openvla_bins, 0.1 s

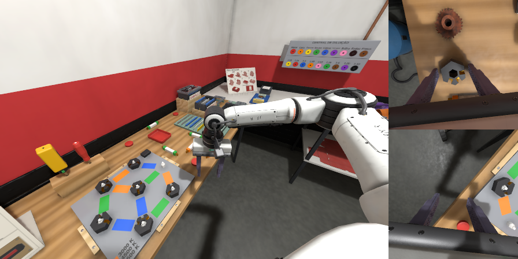R 60 179 534, 0 82 57, -100 -3 4, 68. L -689 660 -23, 0 83 56, 47 -50 73, 74. Base. Head -26 34. Camera 545, 0 -83 -56

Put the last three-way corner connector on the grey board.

128 128 128 128 128 128 135 128 128 128 129 128 128 82 128 128 128 128 128
